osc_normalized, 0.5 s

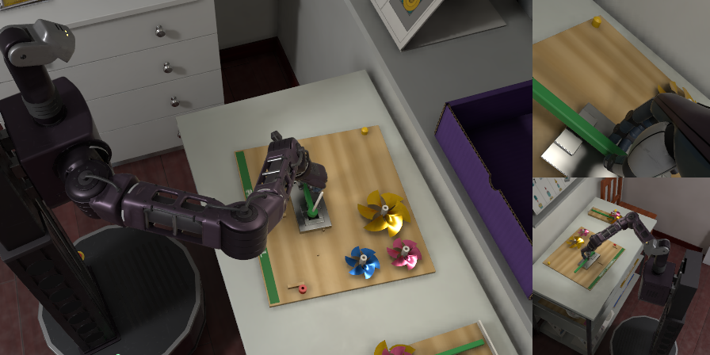R 530 -222 55, -17 10 -98, 95 -27 -19, 8, tips 13 29 104, 20 49 105, 6 50 105, -9 36 47, -19 35 42. Base. Camera 75 -879 1358, 25 47 -85, 88 -47 -1

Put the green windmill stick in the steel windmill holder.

[0.003, 0.005, -0.018, 0.006, -0.003, -0.016, 1.00, 0.000, 0.000, 0.000, 0.000, 0.000, 0.000, 0.000, 0.000, 0.000, 0.000, 0.000, 0.000, 0.000, 0.000, 0.000, 0.000, 0.000, 0.000]
